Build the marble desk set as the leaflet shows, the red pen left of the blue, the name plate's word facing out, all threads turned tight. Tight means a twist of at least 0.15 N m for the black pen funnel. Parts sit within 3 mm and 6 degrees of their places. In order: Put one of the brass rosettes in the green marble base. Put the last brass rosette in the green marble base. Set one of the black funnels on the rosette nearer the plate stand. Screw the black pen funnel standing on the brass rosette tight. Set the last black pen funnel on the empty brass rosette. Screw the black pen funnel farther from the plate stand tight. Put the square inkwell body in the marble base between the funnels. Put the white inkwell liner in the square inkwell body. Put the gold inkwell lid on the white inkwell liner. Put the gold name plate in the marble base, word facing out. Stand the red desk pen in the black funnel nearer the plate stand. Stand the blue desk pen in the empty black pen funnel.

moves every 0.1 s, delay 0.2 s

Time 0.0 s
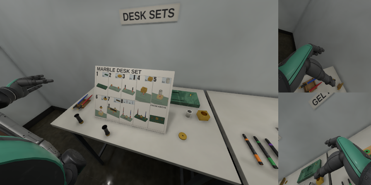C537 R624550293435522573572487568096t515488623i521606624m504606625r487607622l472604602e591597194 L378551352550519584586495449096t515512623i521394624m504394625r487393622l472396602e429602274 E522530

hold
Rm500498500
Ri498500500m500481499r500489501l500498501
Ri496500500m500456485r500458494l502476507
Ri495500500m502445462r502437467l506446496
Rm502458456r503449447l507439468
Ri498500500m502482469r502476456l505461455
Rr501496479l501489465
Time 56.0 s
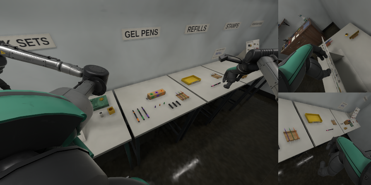C539 R621577360501600500550500587026t516519607i516576608m506543575r490540566l478539560e580543261 L351567319501600499589500546037t515479624i524427625m506427625r490460566l479461559e452549332 E535538

L477517448500490500500
L477521449501491501500
L477525452501491501500
L477530454500492500500
L477533457499493500500
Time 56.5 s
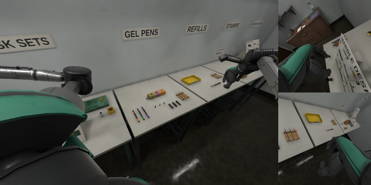C539 R621577360501600500550500587026t516519607i516576608m506543575r490540566l478539560e580543261 L339576290501600500579499561038t515479624i524427625m506426625r490460566l479461559e436548330 E535538

L478537460499494501500
L479540462500494501500
L480542464500495501500
L480543466499495501500
L481541470499496501500
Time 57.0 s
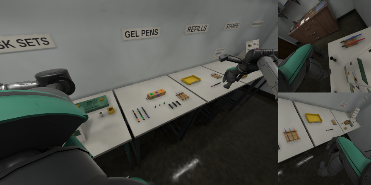C539 R621577360501600500550500587026t516519607i516576608m506543575r490540566l478539560e580543261 L327595267502600501570498571038t515479624i524427625m506426625r490460566l479461559e419547323 E535538

L483536474499497501500
L487527481499497501500
L492517488
L496508494500499501500
hold
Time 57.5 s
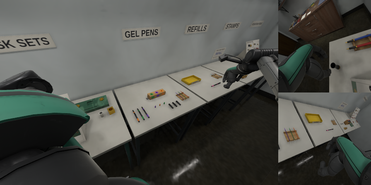C539 R621577360501600500550500587026t516519607i516576608m506543575r490540566l478539560e580543261 L318615252501600500564499577038t515479624i524427625m506426625r490460566l479461559e404545312 E535538

hold
hold
L502510504
L503520507
L503524507500501501500
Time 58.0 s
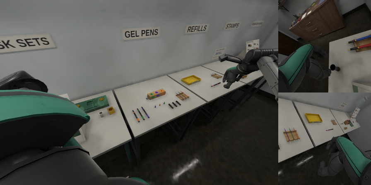C539 R621577360501600500550500587026t516519607i516576608m506543575r490540566l478539560e580543261 L317617250500600500564500577038t515479624i524427625m506426625r490460566l479461559e402545310 E535538

L502522504e497496497
L501520501e493494493
L500517500e492494492
L499510499
hold
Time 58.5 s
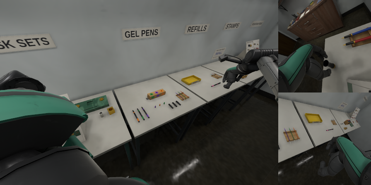C539 R621578360501600500550500587026t516519607i516576608m506543575r490540566l478539560e580543261 L318629253499600500564500577038t515479624i524427625m506426625r490460566l479461559e401544309 E535538

hold
Lt500497500i500502500m500503500
Lt500495500i500504500m500505500
L500500500m500505500
Lt500496500i500504500m500505500
